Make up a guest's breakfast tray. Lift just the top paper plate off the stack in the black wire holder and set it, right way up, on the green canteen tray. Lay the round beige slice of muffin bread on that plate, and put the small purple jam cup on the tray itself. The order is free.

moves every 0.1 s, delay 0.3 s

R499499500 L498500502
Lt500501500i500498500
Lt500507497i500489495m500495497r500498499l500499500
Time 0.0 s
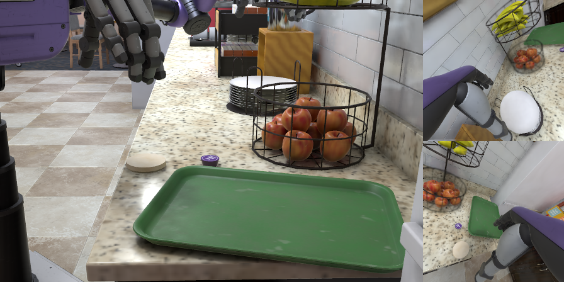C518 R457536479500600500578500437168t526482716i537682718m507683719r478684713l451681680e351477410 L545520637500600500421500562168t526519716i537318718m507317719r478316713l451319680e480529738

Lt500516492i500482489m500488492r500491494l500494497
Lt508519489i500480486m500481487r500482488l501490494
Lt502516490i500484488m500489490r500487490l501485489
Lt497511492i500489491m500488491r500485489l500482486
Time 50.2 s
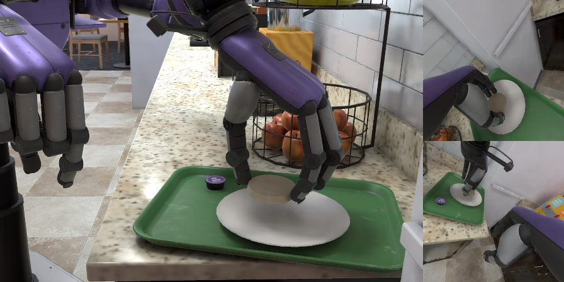C518 R441564417500600500580500441033t526541718i526624720m511576630r483570616l463568605e299496388 L530578429499600503411497545073t526467718i537368720m507369719r478373713l452370691e487517567

L499505502t500499500i500501500m501500500
L499501502t500501500i500499500m500499500r500499500l500499500
Lt500502500i500497500m500497500r500497500l500497500
Lt500504500i500496500m499496500r500495500l500496500
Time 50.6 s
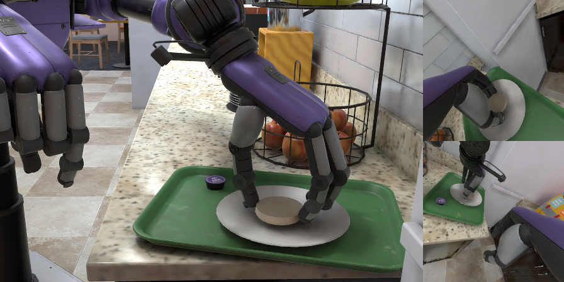C518 R441564417500600500581500441033t526541718i526624720m511576630r483570616l463568605e299496388 L532584428502600501410501545072t526468718i537369719m507370719r478374713l452370691e488521568

Lt500505500i500495500m500495500r500495500l500495500
Lt500511500i500490500m500490500r500484500l500485500
Lt500509500l500486500
Lt500506500
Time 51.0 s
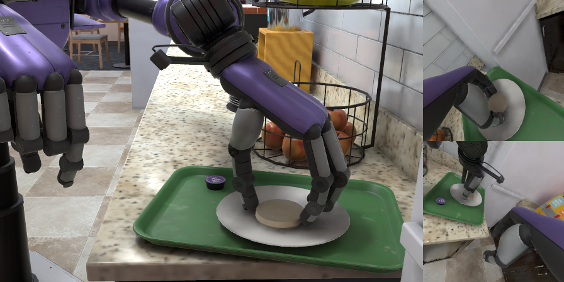C518 R441564417500600500581500441033t526541718i526624720m511576630r483570616l463568605e299496388 L532585429502600500410502545078t526470718i537366719m507366719r478371713l452367691e488521568

Lm500498500
Ll500499500
hold
hold
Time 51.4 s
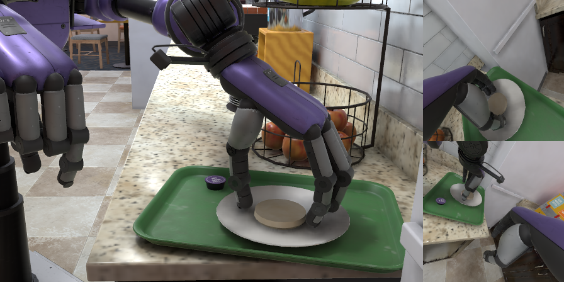C518 R442564417500600500581500441033t526541718i526624720m511576630r483570616l463568605e299496388 L532585429502600500410502545097t526480718i537357719m507357719r478356713l452353691e488521568

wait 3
L498490501
L498480501
L498468503e493485490
L495463506t500504500i500495500m500496500r500496500l500496500e496480494
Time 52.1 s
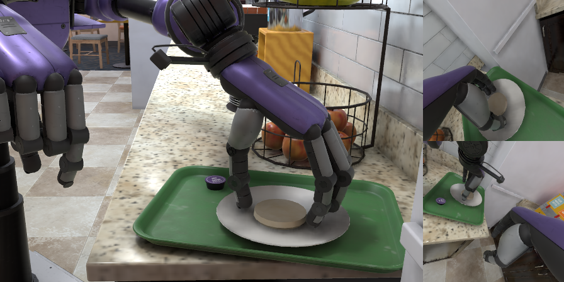C518 R442564417500600500581500441033t526541718i526624720m511576630r483570616l463568605e299496388 L532584429502600500410502544097t526480718i537357719m507357719r478356713l452352691e488521568

L490461514t500512500i500487500m500487500r500487500l500490499
L485463522t500513500i500487500m500487500r500487500l501490499
L483470527
L484477526l500498500
